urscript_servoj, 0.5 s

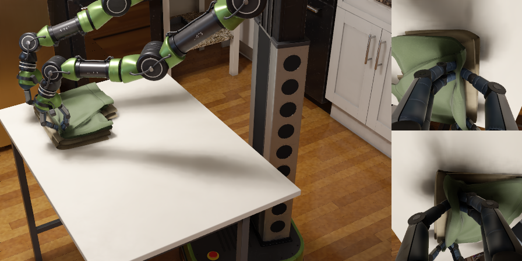R joints 3 59 14 -154 59 -40, 722 -205 57, -32 5 -94, -82 -51 26, 4, tips 0 -14 143, 12 7 145, -12 8 145. L joints -23 44 43 -9 -63 -150, 673 -34 57, -26 -7 -96, 96 5 -26, 4, tips 0 14 143, 12 -8 145, -12 -7 145. Torso joints 649. Base. Camera 641 1885 1287, -19 -81 -56, -97 24 0
servoj([0.0453, 1.0220, 0.2417, -2.6899, 1.0214, -0.6907]) # right
rq_move(246) # right
set_thumb([0.000, -0.014, 0.143]) # right
set_index([0.012, 0.007, 0.145]) # right
set_middle([-0.012, 0.008, 0.145]) # right
servoj([-0.3945, 0.7674, 0.7518, -0.1593, -1.1044, -2.6228]) # left
rq_move(246) # left
set_thumb([0.000, 0.014, 0.143]) # left
set_index([0.012, -0.008, 0.145]) # left
set_middle([-0.012, -0.007, 0.145]) # left
set_torso([0.649])
set_base([0.000, 0.000, 0.0000])

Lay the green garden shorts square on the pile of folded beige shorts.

servoj([0.0503, 0.9065, 0.4787, -2.6926, 1.1064, -0.6563]) # right
rq_move(81) # right
set_thumb([0.000, -0.050, 0.145]) # right
set_index([0.012, 0.056, 0.145]) # right
set_middle([-0.012, 0.048, 0.147]) # right
servoj([-0.4006, 0.7363, 0.8130, -0.1838, -1.1080, -2.6154]) # left
rq_move(92) # left
set_thumb([0.000, 0.050, 0.146]) # left
set_index([0.012, -0.048, 0.147]) # left
set_middle([-0.012, -0.049, 0.146]) # left
set_base([0.000, 0.000, -0.0001])
